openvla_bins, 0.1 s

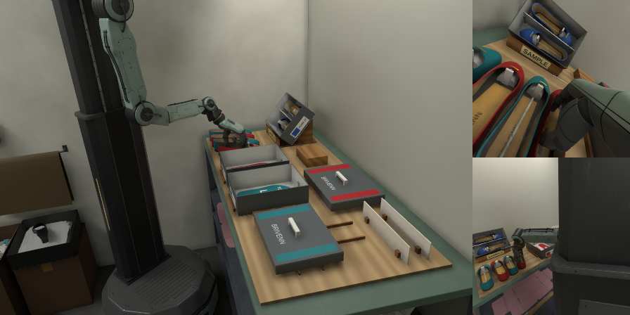R 0 -51 1860, 7 90 42, 100 -7 -2, 31, tips 19 21 149, 20 92 150, 7 52 90, -13 48 80. Base. Camera 767, -7 -91 -41

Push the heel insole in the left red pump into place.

128 128 127 127 129 130 71 128 128 128 128 128 128 128 128 128 128 128 128 128 128 128
